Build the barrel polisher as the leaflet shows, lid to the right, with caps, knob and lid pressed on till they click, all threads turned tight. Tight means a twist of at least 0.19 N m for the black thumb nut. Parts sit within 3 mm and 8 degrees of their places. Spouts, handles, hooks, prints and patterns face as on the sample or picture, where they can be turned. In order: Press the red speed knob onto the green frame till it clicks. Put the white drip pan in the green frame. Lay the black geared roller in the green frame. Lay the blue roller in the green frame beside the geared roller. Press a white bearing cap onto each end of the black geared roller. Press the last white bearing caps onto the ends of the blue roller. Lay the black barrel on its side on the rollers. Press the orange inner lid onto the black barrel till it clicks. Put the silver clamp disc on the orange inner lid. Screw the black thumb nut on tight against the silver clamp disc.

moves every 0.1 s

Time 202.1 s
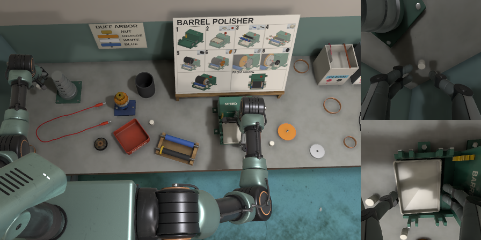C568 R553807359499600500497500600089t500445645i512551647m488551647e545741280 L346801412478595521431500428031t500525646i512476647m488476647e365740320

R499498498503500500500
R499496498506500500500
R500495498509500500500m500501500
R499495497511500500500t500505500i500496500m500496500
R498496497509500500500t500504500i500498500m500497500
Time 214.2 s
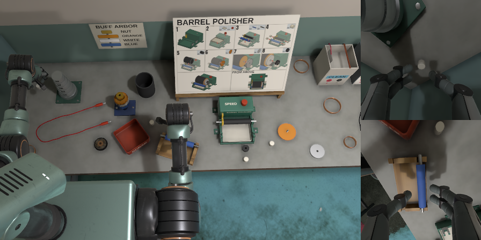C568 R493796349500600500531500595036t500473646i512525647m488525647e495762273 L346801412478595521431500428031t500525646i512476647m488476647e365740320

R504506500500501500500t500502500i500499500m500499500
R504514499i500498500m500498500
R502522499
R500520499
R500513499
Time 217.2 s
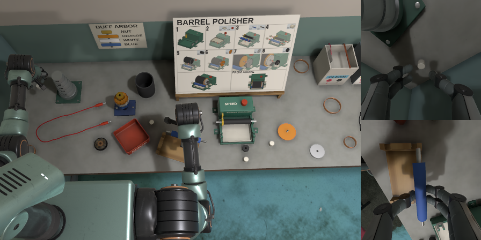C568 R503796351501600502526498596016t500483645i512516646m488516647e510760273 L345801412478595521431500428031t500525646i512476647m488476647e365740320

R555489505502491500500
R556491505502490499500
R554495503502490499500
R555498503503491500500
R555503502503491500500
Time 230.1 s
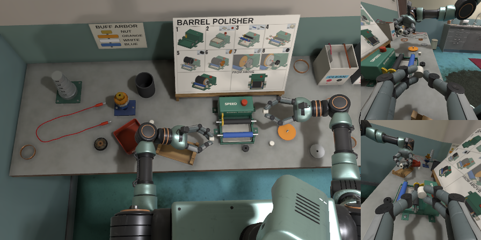C568 R576779368405530506498474597009t500487645i512513646m488511646e619751286 L520789345595532501502500400007t500511645i512486647m488488646e466761265

B499492500
hold
hold
hold
hold
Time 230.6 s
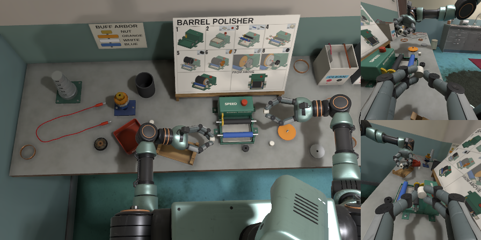C568 R576779368405530506498474597009t500487645i512513646m488511646e621751286 L521789344595531501502500400007t500512645i512486646m488488646e468761264

hold
hold
hold
hold
R500511500 L498503505
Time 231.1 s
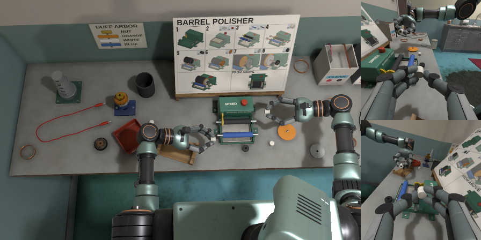C568 R577780368405530506498474597009t500487645i512513646m488511646e621750286 L522789345595531501502500400007t500512645i512486646m488488646e468761264

R501525500i500492497m500493498 L498508512500500499500
R501539501500501501500 L498516523
R501547501 L498521532500500499500
R500543500 L499523536
R499529499t500511495i500491496m500491496 L501521533501499499500
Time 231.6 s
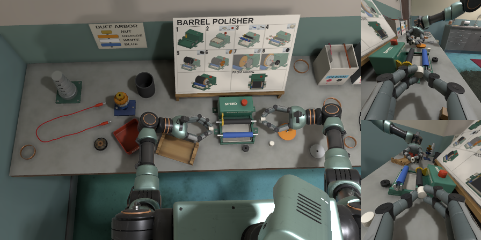C568 R578801369404528507499474597009t500487645i512513646m488511647e615749295 L521799360596529501501500400007t500512645i512486646m488488646e468758281

R499516497500501499500t500510496i500492497m500492497 L502516525
Rt500509496m500493497 L503510515
Ri500493497 L502505507
hold
hold
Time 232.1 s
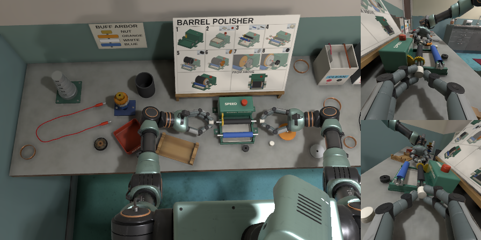C568 R578803368405529507500474597009t500487645i512513646m488511646e615748296 L522803367596529502502500400007t500512645i512486646m488488646e469753293

hold
R497501499 L502501500
R495503499 L505503500
R491502499 L509502500499500500500
R489500499 L510501500
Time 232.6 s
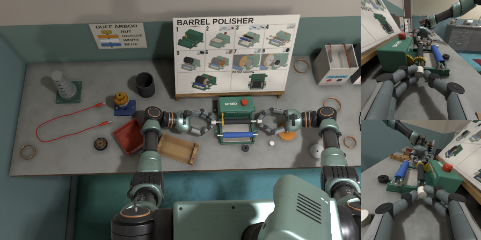C568 R575805368405529507499474597009t500487645i512513646m488511646e613748297 L525805367596529502502499400007t500512645i512486646m488488646e470752294

R490499499 L509500500
R492499499 L507499499
L504498499
hold
Rt500510496i500491497m500492497
Rt500509497i500493498 L500499499
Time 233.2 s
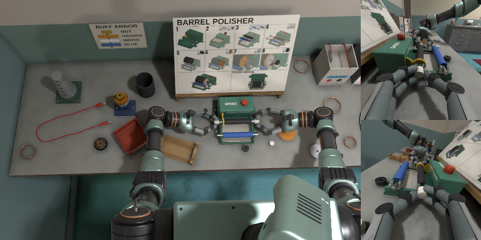C568 R573805368405529507500474597008t500487645i512513645m488511646e612749296 L528805367596529502502499400007t500512645i512486646m488489646e472752295

Rt500507498i500494498m500494498 Lt500489495i500510496m500507497
Rt500502499i500498499m500498499 Lt500496499i500504499m500502499
Rt500499500i500501500m500501500 Lt500501500i500499500m500499500
Rt500498500i500502500m500502500 Lt500502500i500498500m500498500
Rt500497500i500503500m500503500 Lt500503500i500497500m500497500
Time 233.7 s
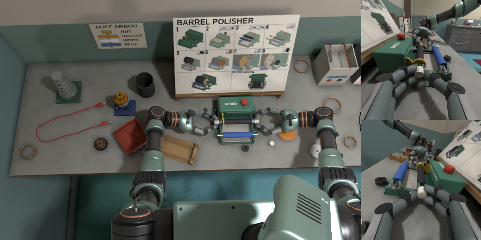C568 R573805368405529507500474597011t500485645i512514646m488512647e612749296 L528805367596529502502499400010t500513646i512485647m488487646e472752295

Rt500496500i500504500m500504500 Lt500504500i500496500m500496500
Lt500507500i500494500m500494500
Rm500505500 Lt500505500i500496500
Rt500499500 Li500499500m500497500
Rt500499500i500501501 Li500501500
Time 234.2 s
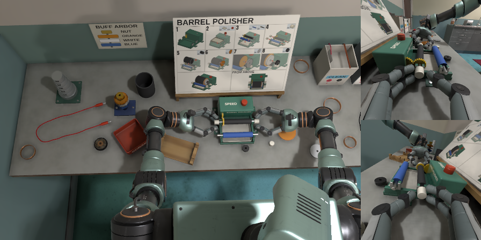C568 R572805368405529507500474597020t500481645i512518646m488518647e612749296 L528805367596529502502499400023t500520646i512479647m488481646e472752295

R501498499t500499500 L498499499
R509497499 L490498498i500501500
R516496500t500504500i500496500m500496500 L484497499t500495499i500504500m500504500
R512496501i500495500m500495500 L488497502t500494499i500505500
R504497502t500504500i500495500m500495500 L496498505t500494500m500504500
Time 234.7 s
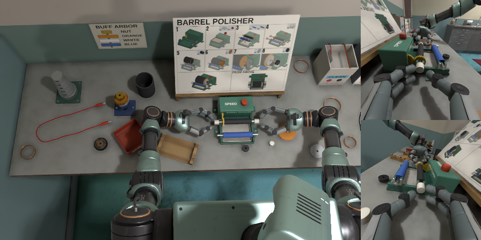C568 R577804369405529507500474597017t500483645i512517647m488517647e614748297 L523804368596529502502499400017t500517645i512483647m488483646e469752295

R499499502t500504500i500495500m500495500 L501499504t500495500i500505500m500505500
R497499500t500504500i500495500m500495500 Lt500496500i500505500
Rt500504500i500495500m500495500 L501499499t500495500i500505500m500505500
R498499498t500504500i500495500m500495500 L501499498t500495500i500505500m500505500
R497499499t500504500i500495500m500495500 L502499498t500495500i500505500m500505500
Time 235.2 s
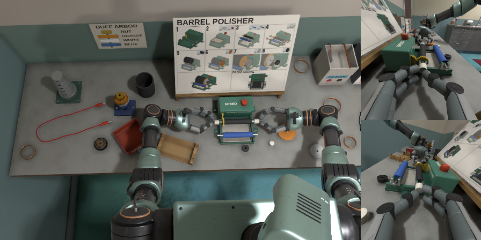C568 R576804370405529507500474597004t500489645i512510647m488510647e614747298 L524804369596529502502499400004t500510645i512489647m488489646e470751297

R497498499t500504500i500495500m500495500 L503499499t500495500i500505500m500505500
R494498499t500504500i500496500m500496500 L507499500i500505500m500505500
R491499499t500507497i500494497m500495497 L511499500t500497498i500502499m500502499
R488499500t500518490i500485492m500487493 L514498501t500493497i500504498m500503498
R485499501t500527482i500477486m500480488 L517499501i500505497m500503498
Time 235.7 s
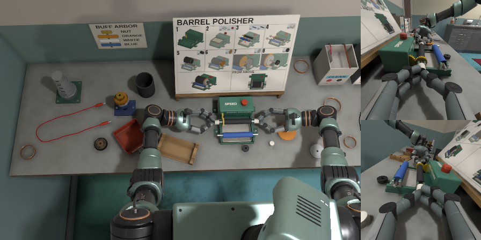C568 R575804369405530507499474597000t500492645i512509647m488502644e613748297 L524804368596529501502499400000t500508645i512492647m488495646e470751297

R483499501i500475486 L519499502t500492497i500507497
R481498502 L521499503t500492497i500508497m500503499
L521499503t500491497i500509497m500503499
R481498502m500488493
L521499503t500490497i500511496m500504499
Lt500489496m500504498
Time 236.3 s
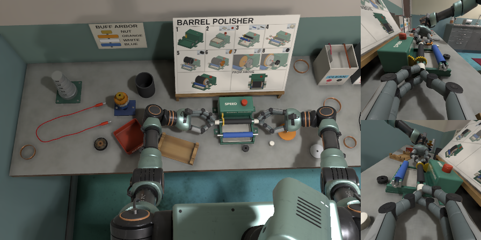C568 R575804368405531508500474597000t500493643i512510647m488497642e613749296 L525804368596530501501499400000t500507644i512491647m488498645e470750297

R482498503i500474487m500489493 L520499503
R488498503t500517490i500481491m500496496 L514498502t500494498i500507497m500499499
R496498503t500501498i500496497m500510502 L507498502t500504501i500498499m500490502
R504497503t500490502i500507500m500519504 L499497502t500511502i500492499m500485502
R511495502t500488502i500509500m500518504 L492496501t500513502i500490500m500486502
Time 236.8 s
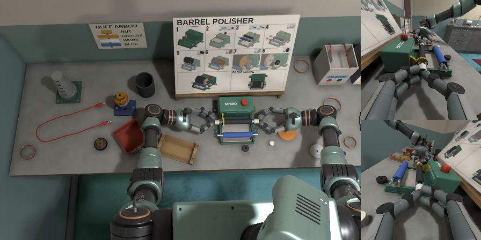C568 R576804370405529507499474597005t500488644i512511645m488508644e613748298 L524804369596529501502499400008t500513645i512487646m488488646e470751297

R511496500t500488502m500513503 L492497499i500492500
Rt500494501 Lt500504501
Rt500499501 Lt500501500i500499500
Rt500501500i500500501 L498499498
Ri500499500
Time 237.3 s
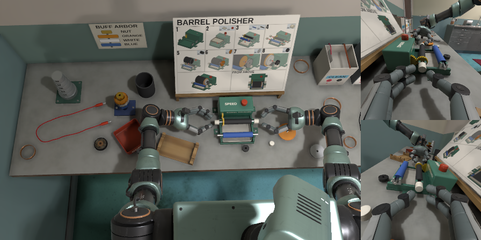C568 R578803370405529507500474597020t500480646i512519647m488517646e615747298 L522804369596529502502499400020t500519646i512482646m488482646e469751296

Ri500499500
R501497499501499499500 L497496500500500501500
R503493498502498497500 L491493500500500503500
R505491496505495493500t500494500i500506500m500507500 L485492501499500508500t500506500i500494500m500494500
R506491493510491488500 L479494502498499514500
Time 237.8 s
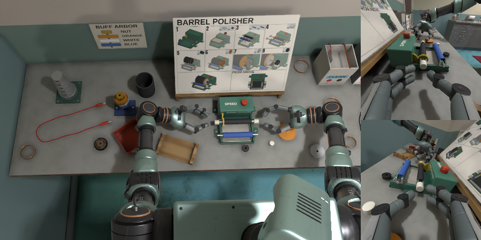C568 R580802369406534505494470595022t500480645i512519647m488518646e616748296 L519802369594535502502499400022t500520645i512481646m488481646e467752294

R506492492513488485500 L476495503497499518500
R505493492513486483500 L476497503497499519500
R504495491514485482500 L477497503497499519500
R502496491514486482500 L477498503497498519500
R501496490514485482500 L476497502497498519500
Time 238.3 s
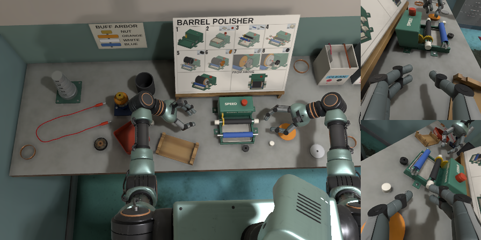C568 R583799364424565495456455577032t500475645i512524647m488524646e617751289 L504801372573568501507494400032t500525646i512476646m488476646e465753292

R501496489515485482500 L476497501498498519500
R501497489514486482500 L477498501498498519500
R500498489514486482500 L478498501497498519500
R500498488514486482500 L479497501497498519500
R499498488514486482500 L478497500498498520500
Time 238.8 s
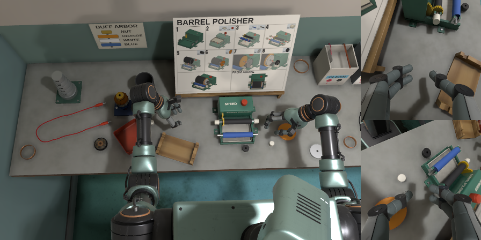C568 R584799359452588499423459548032t500475645i512524647m488524646e613755281 L491801373545589500514493401032t500525645i512476646m488476646e467753293

R499498487514486482500 L478498499498497520500
R500499486515486482500 L478497499497497520500
R500500486515486482500 L478497499497497520500
R499500485514486482500 L478497499498497520500
R499501485514486482500 L479498498498497519500
